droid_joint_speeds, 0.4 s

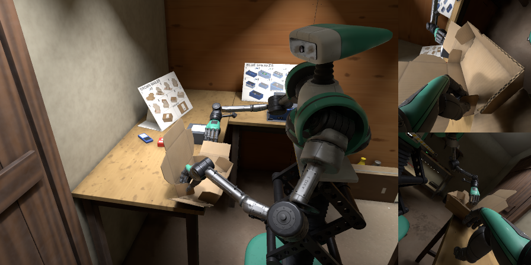R joints 24 46 -21 77 114 -85 -93, 437 -240 854, -1 47 -88, -1 88 47, 57, tips 15 11 124, 21 82 125, 4 83 125, -12 84 122, -27 85 109. L joints 29 45 -40 106 64 -52 -62, 492 121 849, 47 2 -88, -4 100 0, 0, tips 14 -38 124, 20 -51 125, 4 -50 123, -12 -48 120, -27 -49 109. Torso joints 292. Base. Camera 262 979 1572, 18 -87 -46, -98 -20 -1

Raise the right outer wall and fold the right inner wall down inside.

[-0.52, 0.28, 0.23, 0.69, 0.03, 0.43, 0.30, 0.41, 0.000, 0.000, 0.000, 0.000, 0.000, 0.000, 0.000, 0.000, 0.000, 0.000, 0.000, 0.000, 0.000, 0.000, 0.000, -0.03, 0.02, 0.01, 0.02, 0.00, 0.04, -0.03, 1.00, 0.002, 0.002, 0.003, 0.000, 0.000, 0.000, 0.000, 0.004, -0.002, 0.000, 0.000, 0.000, 0.000, 0.000, 0.000, 0.000, 0.000, 0.000, 0.000]
